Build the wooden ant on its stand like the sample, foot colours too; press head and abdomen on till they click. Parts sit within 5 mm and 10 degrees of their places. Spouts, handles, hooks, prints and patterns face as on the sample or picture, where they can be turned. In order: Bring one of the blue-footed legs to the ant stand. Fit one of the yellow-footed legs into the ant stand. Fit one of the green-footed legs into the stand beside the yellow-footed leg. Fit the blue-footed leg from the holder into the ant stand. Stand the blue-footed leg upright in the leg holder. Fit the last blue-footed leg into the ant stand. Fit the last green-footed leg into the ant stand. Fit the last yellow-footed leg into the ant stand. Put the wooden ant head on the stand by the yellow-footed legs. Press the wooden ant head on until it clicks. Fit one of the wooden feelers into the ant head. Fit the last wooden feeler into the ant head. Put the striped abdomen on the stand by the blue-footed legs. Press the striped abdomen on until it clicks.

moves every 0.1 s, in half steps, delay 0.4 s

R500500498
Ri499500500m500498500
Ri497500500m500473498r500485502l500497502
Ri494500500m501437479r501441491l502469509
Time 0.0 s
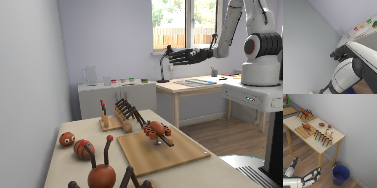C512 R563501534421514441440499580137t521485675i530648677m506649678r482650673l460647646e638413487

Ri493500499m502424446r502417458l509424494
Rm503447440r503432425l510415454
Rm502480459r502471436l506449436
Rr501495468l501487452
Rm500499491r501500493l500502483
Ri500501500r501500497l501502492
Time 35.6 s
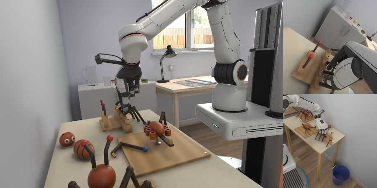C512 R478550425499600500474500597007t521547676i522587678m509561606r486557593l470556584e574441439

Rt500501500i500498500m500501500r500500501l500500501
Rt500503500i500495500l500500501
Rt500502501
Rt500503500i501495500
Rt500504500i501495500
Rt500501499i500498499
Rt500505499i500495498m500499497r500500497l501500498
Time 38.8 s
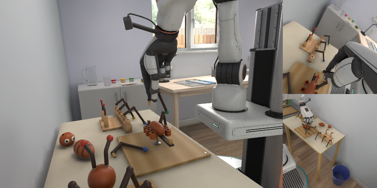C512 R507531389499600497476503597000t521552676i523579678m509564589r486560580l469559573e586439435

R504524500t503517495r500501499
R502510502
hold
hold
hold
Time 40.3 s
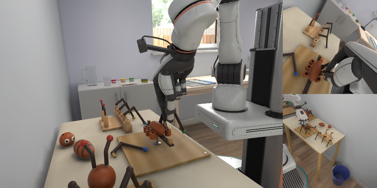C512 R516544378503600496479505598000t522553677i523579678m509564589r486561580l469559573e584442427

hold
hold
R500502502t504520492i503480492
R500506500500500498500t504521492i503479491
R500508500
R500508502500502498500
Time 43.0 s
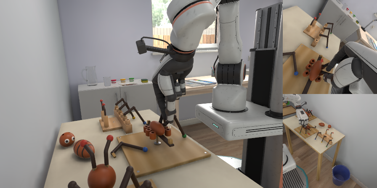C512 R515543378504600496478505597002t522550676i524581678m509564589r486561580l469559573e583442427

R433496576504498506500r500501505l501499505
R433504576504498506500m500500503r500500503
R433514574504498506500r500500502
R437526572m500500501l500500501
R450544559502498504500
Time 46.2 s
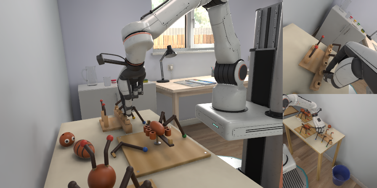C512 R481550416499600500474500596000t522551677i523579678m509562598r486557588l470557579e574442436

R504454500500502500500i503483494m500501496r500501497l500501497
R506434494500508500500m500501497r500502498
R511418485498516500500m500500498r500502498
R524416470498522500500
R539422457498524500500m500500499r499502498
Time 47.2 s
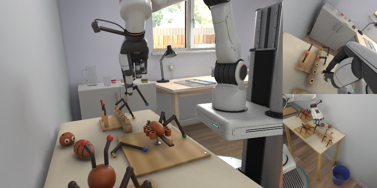C512 R486526409498600498489502599000t521552676i524578678m509564590r486560580l469559573e579440437

R567512424496524498500
R563528426496524498500
R559542434496524498500
R550560445496524498500
R537572462496522498500
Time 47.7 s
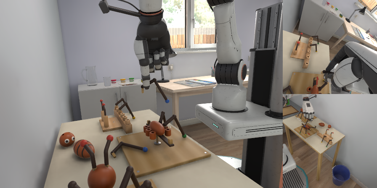C512 R503520389497600497511503599000t521552676i524578678m509564589r485561580l469559573e579442430

R521568479496514498500
R511554491496508498500
R506540498
R502526502
R502512502
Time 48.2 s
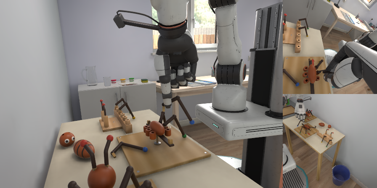C512 R516533372496600496533505594000t521552676i524578678m509564589r485561580l469559573e577447421

R502502502
hold
Rt503517495
hold
R500500502502504500500
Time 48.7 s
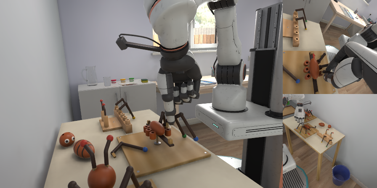C512 R518543371497600494536506593000t521552676i524578678m509564589r485561580l469559573e575448419

R500500500502506498500
R500500500502508498500
R500498500502508498500
R502500500
R502504502
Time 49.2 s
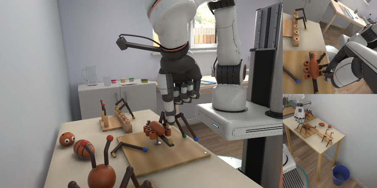C512 R518543371497600495537506593000t522552676i524578678m509564589r485561580l469559573e575448418

R502506502
R500506502
R500504502
R502502502
R502500502
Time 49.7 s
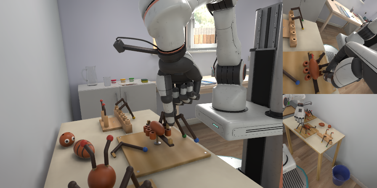C512 R518544370498600496541504591000t522552676i524578678m509564589r485561580l469559573e573450417

hold
Rt504517494
hold
R500500502t504520493i503481492
R500504502t504521493i503479492
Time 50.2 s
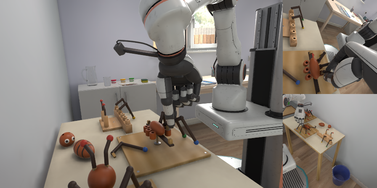C512 R518545370498600496541504591000t522552676i524578678m509564589r485561580l469559573e573450417

R502506502t504522492
R502506502
R502506502i503479491
R500504502
hold
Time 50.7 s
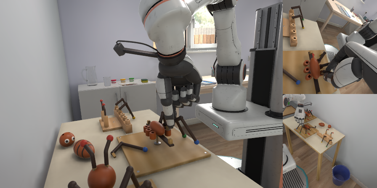C512 R518546370498600496541504591000t522552676i524578678m509564589r485561580l469559573e573450417

hold
hold
R502502504
R502504504500498502500
R502506502500496502500
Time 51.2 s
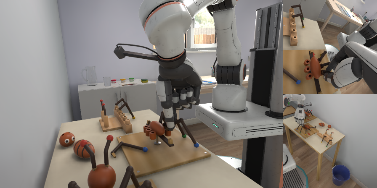C512 R518547370498600496541504591000t522552676i523578678m509564589r485561580l469559573e572450416

R502506502
hold
hold
Rt503516495i503484495
Rt501506498i501495498
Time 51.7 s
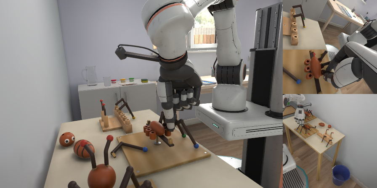C512 R518548370497600496540504592000t522552676i523578678m509564589r485561580l469559573e573450416

Rt500499500i500501500
Rt500499500
Rt500499500i499502500
Rt500499500i499503500
Rt500498499i499505500
Rt501499499i499506500
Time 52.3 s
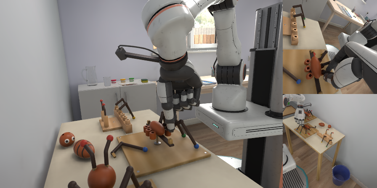C512 R518548370497600496540504592000t522550676i523578678m509564589r485561580l469559573e573450416

Ri499507501
Rt501501500i499508501
R502500504498500500500i499509502
Rr501500500l499500500
R500498502498500500500t500501500i499510502
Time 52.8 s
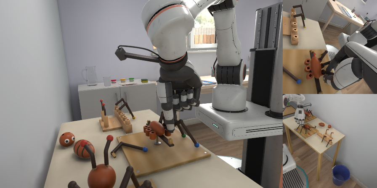C512 R518548370497600497539504592002t521548676i523578677m509564589r485561580l469559573e573450416

R500486502i498510502
R502470504i498510502r499500500l501500500
R502448504
R502436502i499503501m500499502r499499501l501499501
R500444500t499499501i500497500m500497505r500499502l501499502
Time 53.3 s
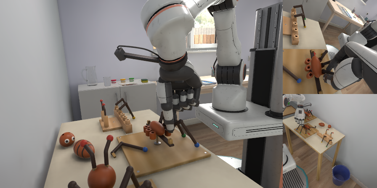C512 R517548370498600497539504592003t522549676i523581677m509564589r486561580l467559573e572451416

R500462500i501496499m500496508r500497509l502498508
R500480500i501496499m500499510r500498506l501499506
hold
Rm500501504r500500503l500500502
R502500502m499500503l501500502
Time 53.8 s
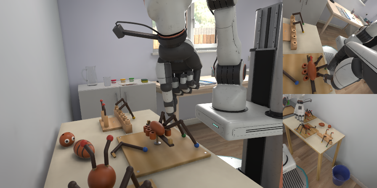C512 R518535370498600496539505592005t522548676i522588679m509561593r486560582l468558574e575448419

Rm499500503r500500503l501500502
Rt500493501i499509502r500500503l501499502
Rt499475504i498530504r500500503
Rt500457503i498549501m500501501
Rt500448497i500549495m500501501r500499502l501499502
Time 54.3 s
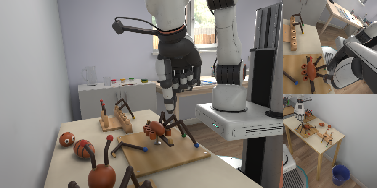C512 R518534370498600496539504592004t521548677i523585678m509561603r486558590l469557581e575448419

Rt501462494i501531494
Rl500500501
hold
hold
Rt500508502i500491502
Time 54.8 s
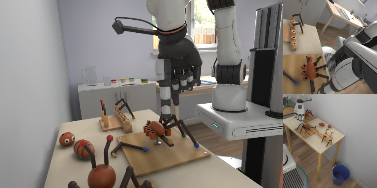C512 R518534370498600496539504592084t521497678i521640678m509562605r486557593l470555584e575448419

Rt500514502i500486502
Rt500516501i500484501
Rt500511500i500489500
Rt500509500i500490500
Rt500512500i500489500
Rt500511500i500489500
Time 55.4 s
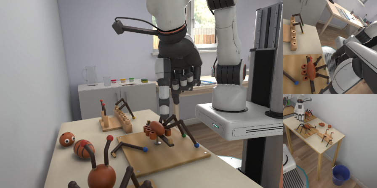C512 R518534370498600496539504592087t522492677i522639678m509562605r486557594l469555585e575448419

Rt500510500i500489498
Rt500508499i500489490
Rt500509494i501488482
Rt500510487i502489482
Rt501509484i502490489
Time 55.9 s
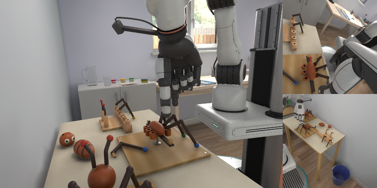C512 R518534370498600496539504592057t522512677i522619678m509562605r486557594l469555585e575448419

Rt499503491i501490496
Rt501505490i501490499
Rt501509494i500495500
Rt502511495i500495500
Rt501509499i500496500
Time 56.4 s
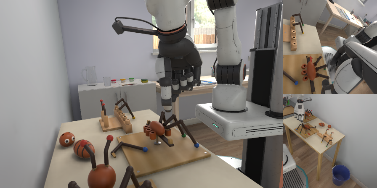C512 R518534370498600496539504592031t523528664i524599657m509562605r486557594l469555585e575448419

Rt501506500
Rt500497500i500499500
Rt500500498i501495498m500500499r500500498l501500499
Rt500501500i500499500m500500501r500501500l501500500
Rt500506500m500500501r500500501
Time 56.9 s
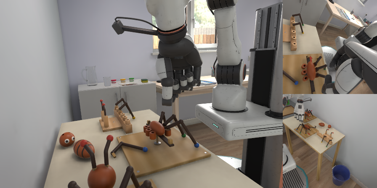C512 R518534370498600496539504592014t524540655i525589657m509562605r486557594l469555585e575448419

Rt500504500i500498500m500500501r500500501
Rt501507498i501493497m500500496r500500496l500501497
Rt501500500i500499500m500501500r500500499l500501500
Rt500500501i499503501m500500502r500500501l500500501
Rm500500503
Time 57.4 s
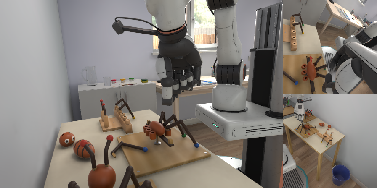C512 R518534370498600496539504592010t524543655i525587657m509562605r486557594l470555584e575448419

hold
hold
R502488502
R502478502
R502478502498496498500
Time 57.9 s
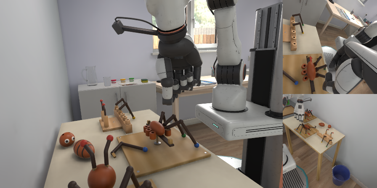C512 R518534370498600496539504592007t524546655i525587657m509562606r486557594l470556585e575448419

R502488500495490492500
R502498498491484485500
R502508496487480481500
R502514496483476481500
R502516496483474481500
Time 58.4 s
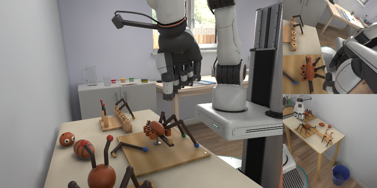C512 R518530370499600495537505593007t524546655i525587657m509562606r486557594l470556585e575448419

R504514496481474481500
R504514496481476481500
R504512496481476481500
R504512494481476483500
R504512494481476485500
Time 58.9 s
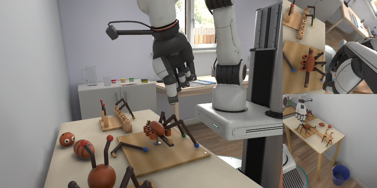C512 R519533368519597484518512598007t524546655i525587657m509562606r486557594l470556585e574448421

R504512494479474485500
R504510494477474484500
R504508496477476486500
R504508496477476486500
R504508494477476486500
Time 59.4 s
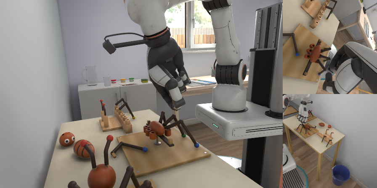C512 R521537365541588475498528596007t524546655i525587657m509562606r486557594l470556585e572448422

R502506496477476488500
R502506496477476490500
R502504496475474490500
R502504496474476492500
R500504498474476492500
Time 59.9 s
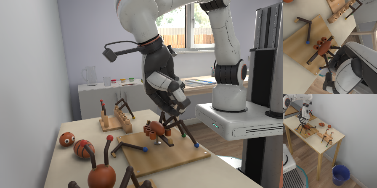C512 R523540363559575470481549585007t524546655i525587657m509562606r486557594l470556585e570448424

R500504498474476494500
R498504498474476494500
R498502498472476496500
R498504498472478496500
R496504500472478498500
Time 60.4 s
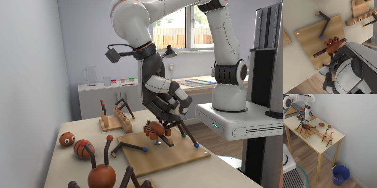C512 R524541362573562471467569565007t524546655i525587657m509562606r486557594l470556585e568448426

R496508498472476498500
R496510500472476498500i500502500
R496510502470476498500
R492508503470478498500i500502500
R490506501470478502500
